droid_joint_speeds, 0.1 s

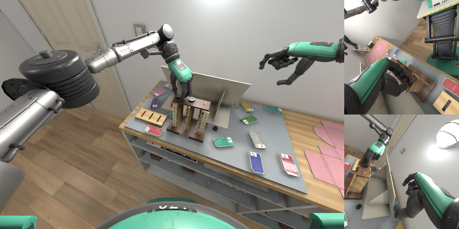R joints 96 93 -81 109 121 -50 -31, 469 -339 340, 28 22 -94, 72 60 35, 41, tips 15 9 117, 15 86 118, 6 44 75, -10 40 66, -22 39 59. L joints 93 6 -88 46 126 -94 -91, 505 -32 229, 0 0 -100, 68 73 0, 16, tips 18 -31 124, 24 -64 125, 5 -60 124, -10 -43 56, -22 -42 51. Torso joints 335. Base. Head 0 45. Camera 100 0 541, 68 0 -74, 0 -100 0

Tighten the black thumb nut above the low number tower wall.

[0.00, 0.00, 0.00, 0.01, -0.01, 0.00, 0.02, 0.57, 0.000, 0.000, 0.000, 0.000, 0.000, 0.000, 0.000, 0.000, 0.000, 0.000, 0.000, 0.000, 0.000, 0.000, 0.000, 0.00, -0.26, 0.01, -0.43, -0.06, -0.35, -0.48, 0.98, -0.014, 0.000, 0.000, 0.000, 0.000, 0.000, 0.000, 0.000, 0.000, 0.000, 0.000, 0.000, 0.000, 0.000, 0.000, 0.000, 0.000, 0.000, 0.00, 0.00, 0.00]
